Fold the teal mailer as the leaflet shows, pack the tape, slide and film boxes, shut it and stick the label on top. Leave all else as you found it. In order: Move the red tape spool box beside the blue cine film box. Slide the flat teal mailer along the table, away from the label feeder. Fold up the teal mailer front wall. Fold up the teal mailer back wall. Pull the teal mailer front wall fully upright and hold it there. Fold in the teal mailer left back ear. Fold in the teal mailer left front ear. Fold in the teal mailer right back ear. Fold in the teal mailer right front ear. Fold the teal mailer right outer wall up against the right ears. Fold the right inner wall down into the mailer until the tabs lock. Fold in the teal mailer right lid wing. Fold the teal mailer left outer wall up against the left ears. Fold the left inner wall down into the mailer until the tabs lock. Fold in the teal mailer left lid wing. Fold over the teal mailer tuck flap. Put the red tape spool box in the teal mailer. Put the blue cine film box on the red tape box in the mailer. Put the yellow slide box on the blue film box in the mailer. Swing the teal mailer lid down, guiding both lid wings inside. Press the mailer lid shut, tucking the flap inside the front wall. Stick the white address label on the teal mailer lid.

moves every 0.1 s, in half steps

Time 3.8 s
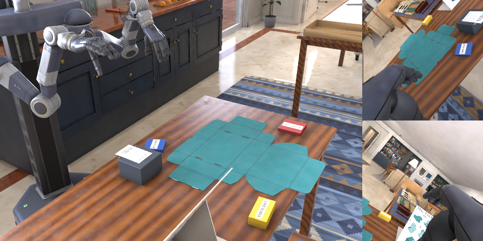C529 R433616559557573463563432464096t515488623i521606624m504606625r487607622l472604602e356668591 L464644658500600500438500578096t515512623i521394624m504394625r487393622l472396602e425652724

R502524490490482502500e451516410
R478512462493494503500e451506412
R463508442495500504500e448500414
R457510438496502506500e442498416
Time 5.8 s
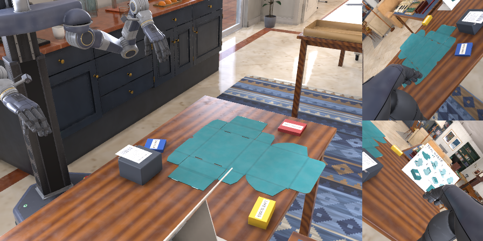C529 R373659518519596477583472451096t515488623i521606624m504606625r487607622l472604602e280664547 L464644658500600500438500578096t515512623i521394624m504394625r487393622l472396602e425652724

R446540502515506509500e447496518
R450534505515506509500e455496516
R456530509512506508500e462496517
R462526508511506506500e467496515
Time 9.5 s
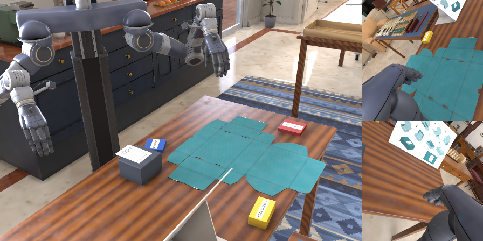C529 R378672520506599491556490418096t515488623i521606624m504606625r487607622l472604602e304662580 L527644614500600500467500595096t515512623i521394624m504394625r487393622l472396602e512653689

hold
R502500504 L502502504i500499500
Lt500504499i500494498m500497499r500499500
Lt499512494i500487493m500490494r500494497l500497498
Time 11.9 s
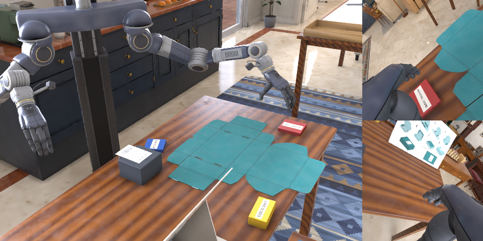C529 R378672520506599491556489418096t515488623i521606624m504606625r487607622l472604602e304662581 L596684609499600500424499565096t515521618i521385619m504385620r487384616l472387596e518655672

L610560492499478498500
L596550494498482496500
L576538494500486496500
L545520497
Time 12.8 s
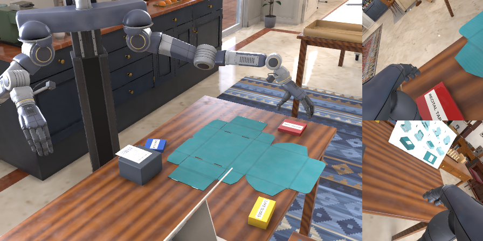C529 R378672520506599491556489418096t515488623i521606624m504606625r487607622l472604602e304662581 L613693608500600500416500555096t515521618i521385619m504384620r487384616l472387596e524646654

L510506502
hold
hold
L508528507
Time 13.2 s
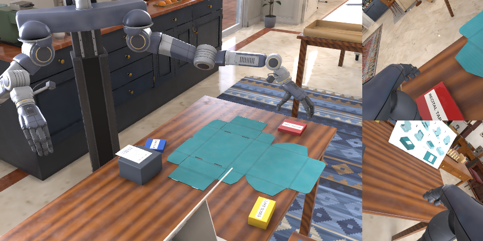C529 R378672520506599491556489418096t515488623i521606624m504606625r487607622l472604602e304662581 L613694608500600500416500555096t515521618i521385619m504384620r487384616l472387596e524646654

L506552513
L508562512
L510558507
L512548501
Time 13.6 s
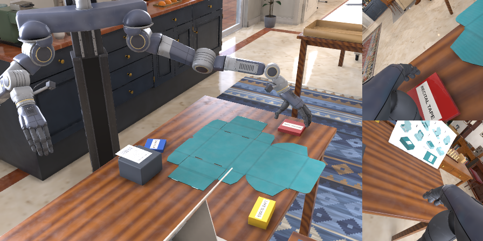C529 R378672520506599491556489418096t515488623i521606624m504606625r487607622l472604602e304662581 L613706610500600500416500555096t515521618i521385619m504384620r487384616l472387596e523650653

L511538500
L512522501
hold
L512504501
hold
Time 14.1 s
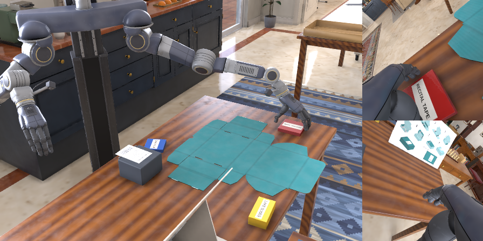C529 R378672520506599491556489418096t515488623i521606624m504606625r487607622l472604602e304662581 L613709610500600500416500555096t515521618i521385619m504384620r487384616l472387596e522650651

Lt500496502i500506503m500505502r500503502l500504503
Lt500489506i500513506m500512505r500511506l500510507
Li500513506m500512505r500511505
Lt500490504i500511503m500510503r500511503l500510506
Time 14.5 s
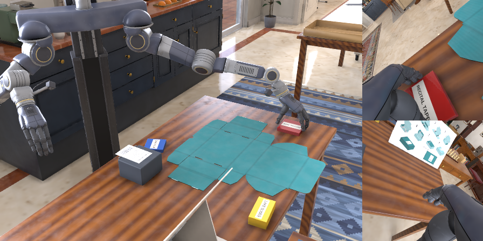C529 R378672520506599491556489418096t515488623i521606624m504606625r487607622l472604602e304662581 L613709610500600500416500555096t515513623i521396625m504395625r487393621l472395602e522650651

Lt500489502i500496499m500511501r500511501l501508504
Lt500491501m500510500r500511500l501507503
Lt500499500i500504501m500499500r500504500l500502501
Lt499493502i500511503m501500500r500501500
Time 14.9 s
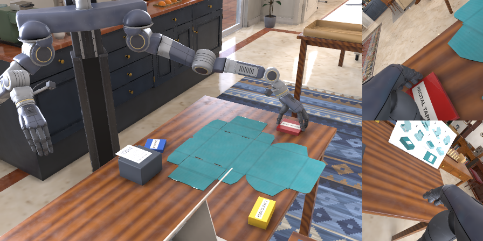C529 R378672520506599491556489418096t515488623i521606624m504606625r487607622l472604602e304662581 L613709610500600500416500555095t516510623i521400626m504400625r487403621l472403606e522650651

Lt499487503i500511502m500502500r500501500
L512506501500500500500t499486503i500505501
Lt500483503i500507500m500505500r500503501l500503501
Lm500504500
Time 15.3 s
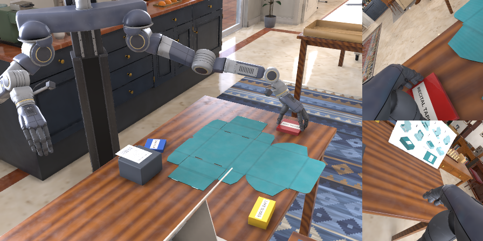C529 R378672520506599491556489418096t515488623i521606624m504606625r487607622l472604602e304662581 L613709610501600500416500555092t515509624i521402626m504401625r487404622l472405607e522650652

Lt500487503i500506500m500503500
Lr500501500
Lt500489503i500505501
Lt500492502i500504500m500502500
hold
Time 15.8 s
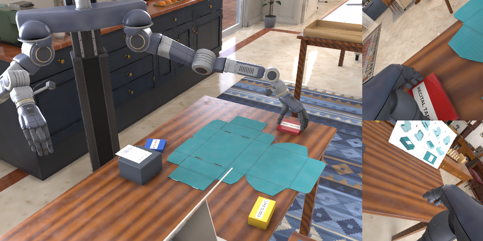C529 R378672520506599491556489418096t515488623i521606624m504606625r487607622l472604602e304662581 L613709610500600500416500555092t515509624i521402625m504401625r487404622l472406607e522650651

hold
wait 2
L512504501
L512484501
L512460501t500493502e499500538
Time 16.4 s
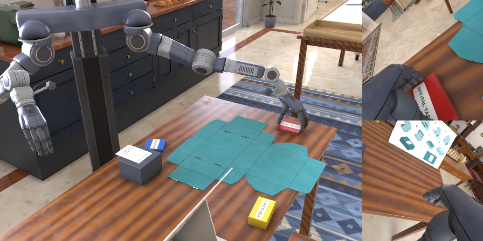C529 R378672520506599491556489418096t515488623i521606624m504606625r487607622l472604602e304662581 L613707610500600500416500555087t515505625i521404625m504402625r487404622l472406607e522650652

L510438502t500495501i500505501m500503500
L507428501t500496501r500501500
L507432501t500504498i500501500m500503500r500503500
L509462500t500504498m500503500
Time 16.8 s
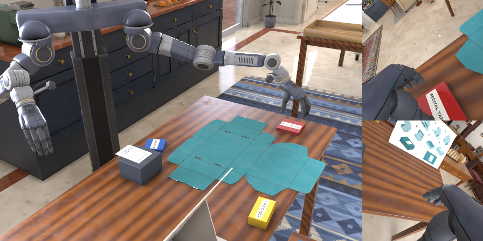C529 R378672520506599491556489418096t515488623i521606624m504606625r487607622l472604602e304662581 L613693610501600500416501555079t515500626i521408626m504405625r487406622l472406607e524647657

L509492500t500503498
Lt500498499
L508504503t500495500
R502500504 L508508503t500499500i500498499m500499500r500498500l501500500
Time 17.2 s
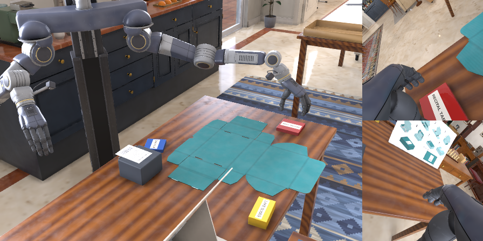C529 R378672520506599491556489418096t515488623i521606624m504606625r487607622l472604602e304662581 L613691610501600500416500555078t515501624i521407626m504407625r487407622l472406607e524646657

L508520503t500509499i500490498m500491499r500490499l500492497
L507528501t500518495i500482495m500481496r500483497l500484491
L507532501i500482494m500481496r500483496l500487492
L507530501500502500500t500512495m500487496r500487496l500492495
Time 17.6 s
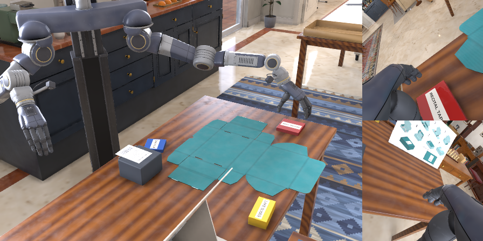C529 R378672520506599491556489418096t515488623i521606624m504606625r487607622l472604602e304662581 L613696610501600500416500555096t515515621i521390621m504390622r487391619l472392600e523648657

L508532503i500495498r500493497l500495496
L510526502
L509514500
Ll499497498
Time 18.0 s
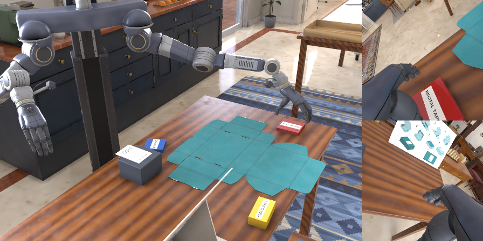C529 R378672520506599491556489418096t515488623i521606624m504606625r487607622l472604602e304662581 L613700610500600500417500555096t515521618i521385619m504384620r487384616l473390598e523649655

hold
hold
L510532502
L510558502
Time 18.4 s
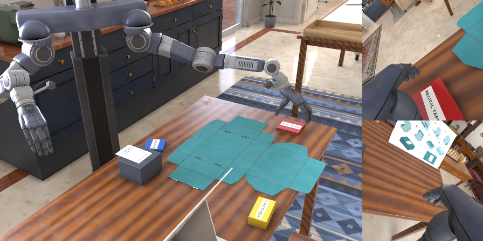C529 R378672520506599491556489418096t515488623i521606624m504606625r487607622l472604602e304662581 L613700610501600500417501555096t515521618i521385619m504384620r487384616l472387596e523650655

L511560500
L513546501
L513526501
hold
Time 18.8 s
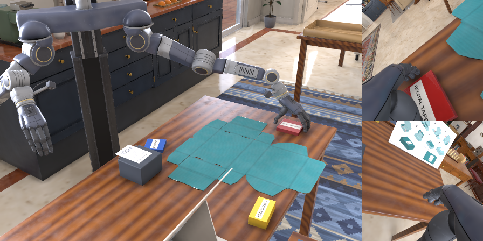C529 R378672520506599491556489418096t515488623i521606624m504606625r487607622l472604602e304662581 L613711610500600500417500555096t515521618i521385619m504384620r487384616l472387596e522651651

hold
hold
hold
Lt500491505i500508505m500508505r500508505l500508506
Lt500487506i500512506m500512505r500512505l500511507
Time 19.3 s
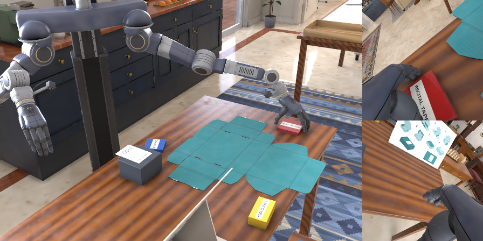C529 R378672520506599491556489418096t515488623i521606624m504606625r487607622l472604602e304662581 L613711610501600500417500555096t515517621i521389622m504389623r487388619l472392600e522651651

Lt500486505i500514505m500512504r500512504l500510507
Lt500488502i500512502m500511501r500511501l500509505
Lt500503499i500504501m500512501r500512501l500505503
Lt500499500i500503501m500500501r500505500
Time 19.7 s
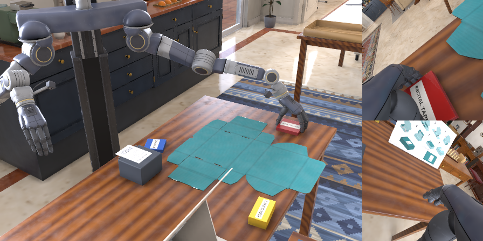C529 R378672520506599491556489418096t515488623i521606624m504606625r487607622l472604602e304662581 L613711610501600500417500555096t516513622i521400625m504402625r487403622l472402606e522651651

Lt499491503i500505502r500501500l501501501
Lt499483504i500507502m500498500
Lm500502500
Li499509501m500503500
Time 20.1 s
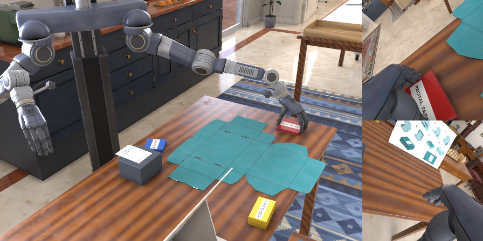C529 R378672520506599491556489418096t515488623i521606624m504606625r487607622l472604602e304662581 L613711610500600500417500555095t515509624i521399626m504399626r487400621l472403606e522651651

Lt500485503i499512501m500505500l500503501
hold
hold
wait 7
L512494501
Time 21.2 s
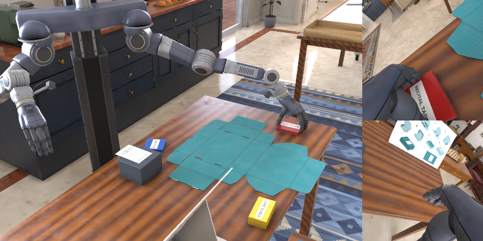C529 R378672520506599491556489418096t515488623i521606624m504606625r487607622l472604602e304662581 L613711610500600500417500555094t515510624i521401625m504401626r487401621l473406607e522651651

L512472501
L510448502
L510428502
L508426503
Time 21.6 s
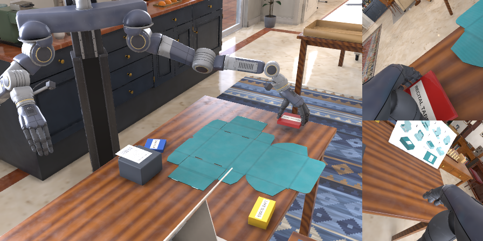C529 R378672520506599491556489418096t515488623i521606624m504606625r487607622l472604602e304662581 L613700610501600500417500555094t515509624i521401625m504401626r487401621l473406607e523650655

L507434501e507482530
L507456501
L507482501499502503500
hold
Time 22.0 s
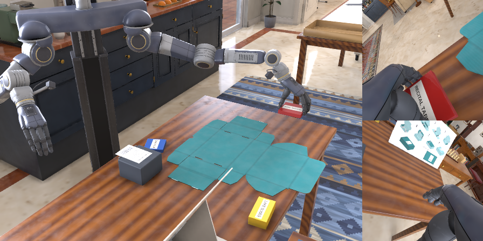C529 R378672520506599491556489418096t515488623i521606624m504606625r487607622l472604602e304662581 L613690611500600500417500555094t515509624i521401625m504401626r487401621l473406607e524646658

hold
hold
L470504502500518500500
L433506502500540500500
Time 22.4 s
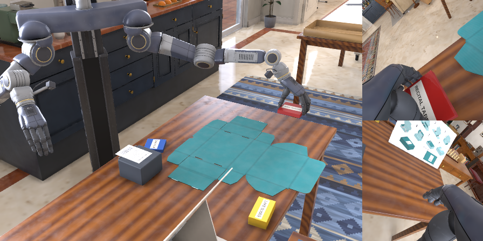C529 R378672520506599491556489418096t515488623i521606624m504606625r487607622l472604602e304662581 L612690610500600500418500557094t515509624i521401625m504401626r487401621l472406607e523648660

L402508507500558500500
L380508506498570501500e454562569
L368508505499576503500e455552560
L367508503501576502500e458544548
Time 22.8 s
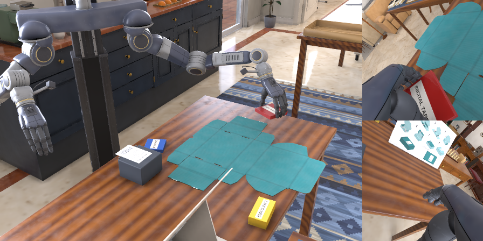C529 R378672521506599491556489418096t515488623i521606624m504606625r487607622l472604602e304662581 L585691611500600500457500590094t515509624i521401625m504401626r487401621l472406607e514660673

L368508505501576502500e459538536
L366508506499578503500e462534528
L368508505499578503500t499486503i500510501r501502501e466530522
L368508505501578502500e470528516
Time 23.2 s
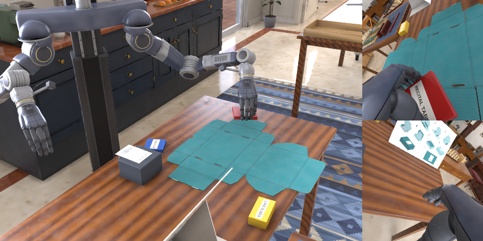C529 R378672520506599491556489418096t515488623i521606624m504606625r487607622l472604602e304662581 L556692611501600500513500599094t515510624i521401625m504401626r487401621l472406607e507668679

L366508506501578502500e474524510
L366508504502578504500t500485503r500501500e475522507
L366508504502576504500e478522501
L368508505499576503500e482518499
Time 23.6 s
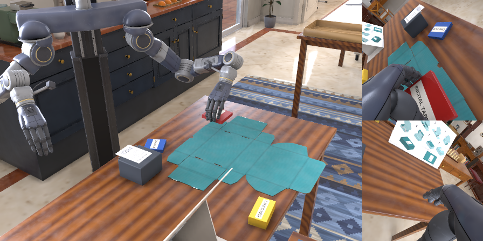C529 R378672520506599491556489418096t515488623i521606624m504606625r487607622l472604602e304662581 L526693611501600501564499576094t515510624i521401625m504401626r488401622l472406607e501672681

L368508505499578503500e499496512
L367506503501578502500e521466521
L366508506501576502500e541444519
L371512506501574502500e555434501
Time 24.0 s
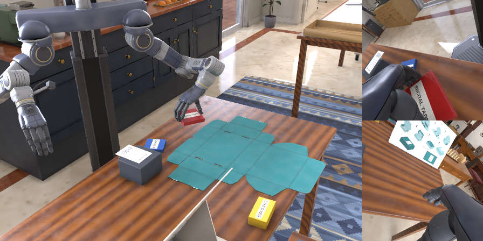C529 R378672520506599491556489418096t515488623i521606624m504606625r487607622l472604602e304662581 L497694611502600500596498529094t515510624i521401625m504401626r488401621l472406607e505667685

L393530507500560504500e553442482
L424550506500544504500e531474473
L460564505499524503500t501486503i500510502e505506478
L488566503
